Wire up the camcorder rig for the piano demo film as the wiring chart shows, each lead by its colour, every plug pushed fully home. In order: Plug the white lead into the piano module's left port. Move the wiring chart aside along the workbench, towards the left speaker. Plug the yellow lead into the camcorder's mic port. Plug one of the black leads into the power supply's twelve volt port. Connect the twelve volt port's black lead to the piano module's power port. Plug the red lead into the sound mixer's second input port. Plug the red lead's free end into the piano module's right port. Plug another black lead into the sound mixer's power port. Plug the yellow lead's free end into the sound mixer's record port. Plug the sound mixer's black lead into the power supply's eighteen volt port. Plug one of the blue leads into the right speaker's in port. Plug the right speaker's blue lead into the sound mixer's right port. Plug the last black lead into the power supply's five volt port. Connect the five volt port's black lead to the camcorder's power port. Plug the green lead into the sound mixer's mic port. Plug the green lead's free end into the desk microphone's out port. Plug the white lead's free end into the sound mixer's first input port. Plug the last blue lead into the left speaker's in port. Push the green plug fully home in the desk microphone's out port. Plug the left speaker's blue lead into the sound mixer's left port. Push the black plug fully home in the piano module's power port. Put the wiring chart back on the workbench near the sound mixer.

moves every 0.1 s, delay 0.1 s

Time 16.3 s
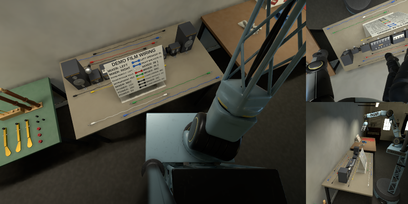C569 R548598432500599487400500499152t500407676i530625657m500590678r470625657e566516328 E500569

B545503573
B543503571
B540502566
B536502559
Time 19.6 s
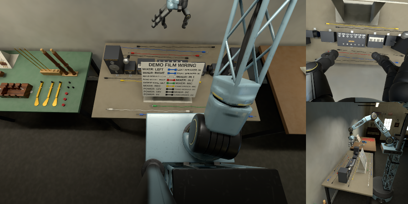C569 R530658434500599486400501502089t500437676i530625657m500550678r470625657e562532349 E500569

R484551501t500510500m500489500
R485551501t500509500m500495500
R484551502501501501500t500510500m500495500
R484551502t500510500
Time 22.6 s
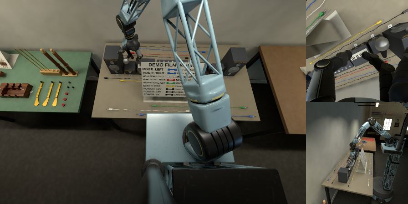C569 R461703408504600492423508563025t500475676i530623658m500523678r470623658e506548354 E500569

R454503471502518506500
R458507469501517507500
R462512466500517508500
R466518464500516509500
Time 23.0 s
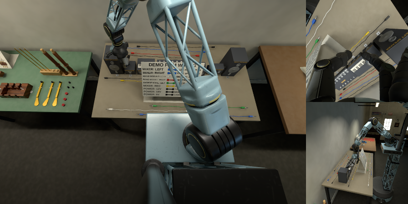C569 R444705397496600494440502580025t500475676i530623659m500523678r470623659e498547349 E500569

R470522462500515510500
R475526460499513510500
R480530459499512510500
R485533459499511510500
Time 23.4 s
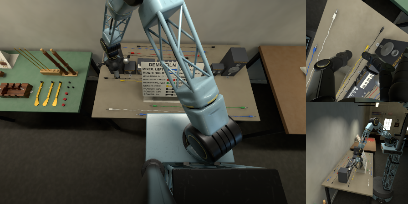C569 R429716379480598496462496592025t500475676i530623659m500523678r470623659e492550348 E500569

R487535458499511511500
R489536459498510511500
R492538460497509510500
R494539461497509510500
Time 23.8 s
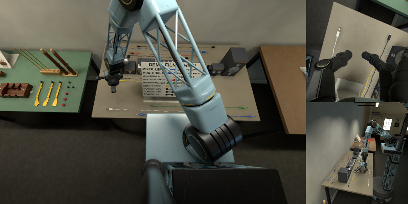C569 R423729363468595499476493597025t500475676i530623659m500523678r470623659e491558353 E500569

R495540461497509511500e512552536
R496540464497509511500e510557533
R496540467497509511500e507559528
R498536473496508510500e510558525
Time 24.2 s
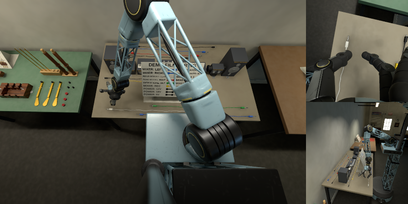C569 R420746347455589500491495599025t500475676i530623659m500523678r470623659e493578366 E500569

R499529480497507509500e515552523
R500519489498505507500e518541519
R501512494498503505500e515527513
R500506498499501503500
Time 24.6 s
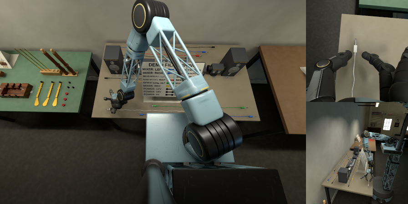C569 R419758338444583502502500600025t500475676i530623659m500523678r470623659e498601375 E500569

hold
hold
hold
R499503500
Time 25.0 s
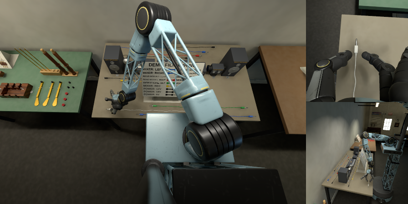C569 R419760338443582501503500600025t500475676i530623659m500523678r470623659e499602376 E500569

R496508500
R492513499
R489517499
R489521500
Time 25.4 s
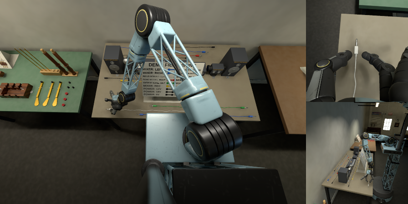C569 R416764337443582501503500600025t500475676i530623659m500523678r470623659e496608376 E500569

R491522500
R494519500
R497514500
R499509499
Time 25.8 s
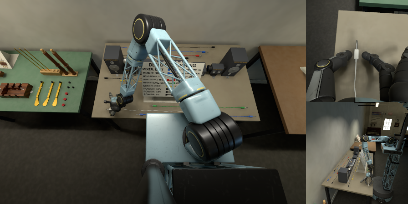C569 R413772338443582501503500600025t500475676i530623659m500523678r470623659e494614375 E500569

R500506501
hold
hold
Rt500502501i500502498m500496500r500502498
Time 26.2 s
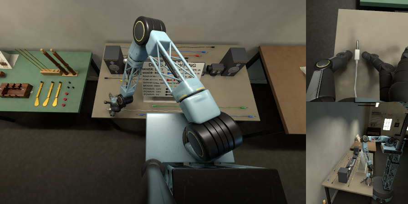C569 R412773337442582500502501600024t500476675i530623659m500523678r470623659e495617376 E500569

Rt500504501m500495500
Rm500495500
Rt500505500m500495500
Rt500505500m500495500
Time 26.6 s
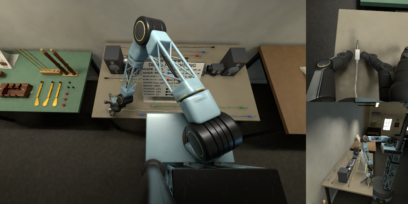C569 R412773337442582500502502600018t500477676i530622660m500519678r470622660e495617376 E500569

Rt500505500m500495500
Rt500505500m500495500
Rt500506500m500495500
Rt500502499m500499499
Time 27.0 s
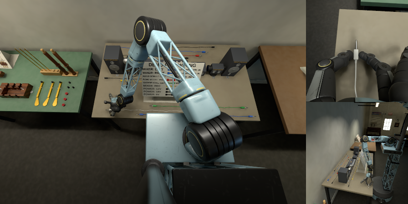C569 R412773337442582500502502600012t500478676i530622660m500513679r470622660e495617376 E500569

Rt500512495i500501499m500483492r500501499
Rt500524489i500497502m500467481r500497502
Rt500532484i500494505m500458472r500494505
R500504502i500493505m500460474r500492506
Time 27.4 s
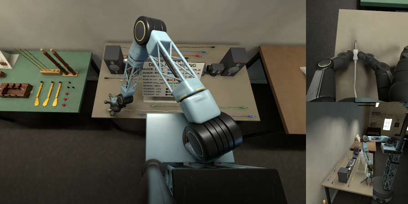C569 R412773337442582500502502600007t500479675i530618663m500510677r470619662e495617376 E500569

R500502501i500495504m500460474r500492506
R500498501i500496503r500492506
R501492501501500500500i500499501r500493505
R502486502501502498500
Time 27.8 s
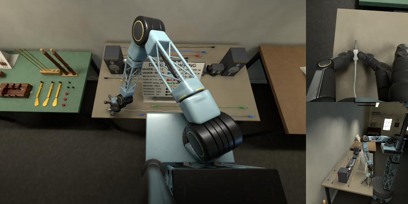C569 R412773338443582502503500600006t500480675i530609670m500510677r470613667e493615375 E500569

R504482504503506497500t500527487i500499501m500462476r500499501
R505483506505509495500t500522490i500498501m500469482r500501499
R507486508507511493500t500525489i500499501m500465479
R510488511509513492500t500528486m500461475
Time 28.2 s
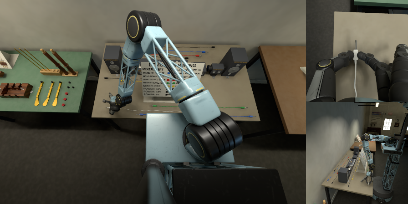C569 R414766340448585512512494599007t500480675i530605672m500510677r470606671e483602368 E500569

R513491515510515492500t500530485m500459473r500497502
R515494517510516492500r500496502
R516496519510516493500
R517498521511517494500
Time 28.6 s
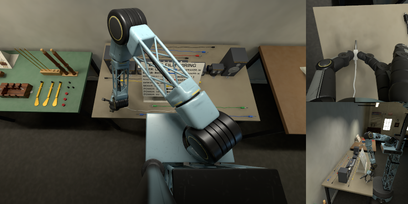C569 R420762347462587533532479593006t500480675i530606672m500510677r470603673e471594356 E500569

R519500522510517494500r500497501e475499477
R520501523510517495500r500496502
R520501524509518496500r500496502
R522502524509518496500r500496502
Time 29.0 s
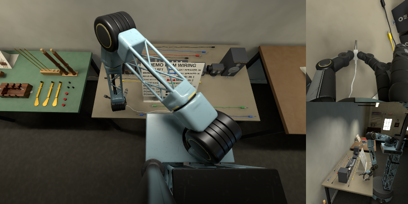C569 R429763357478583552551465578006t500480675i530606672m500510677r470600674e464595350 E500569

R522503524508518496500
R522503524507519497500
R523503526507519498500r500498501
R525503527506519498500
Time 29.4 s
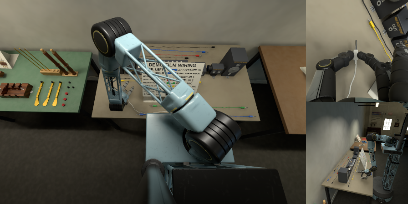C569 R438764368497577563568455558006t500480675i530606672m500510677r470597676e462600349 E500569

R526503528505519498500
R526501530504519497500
R528499532504519497500
R529497535503519498500
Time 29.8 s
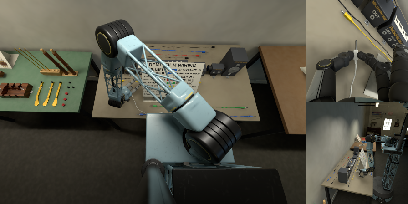C569 R450764381518573566579450534006t500480675i530606672m500510677r470595676e465603353 E500569

R531497538502519497500
R529500538502517497500
R525504535502515497500t500527487m500462476r500499500
R518507530501513497500t500525489m500466480
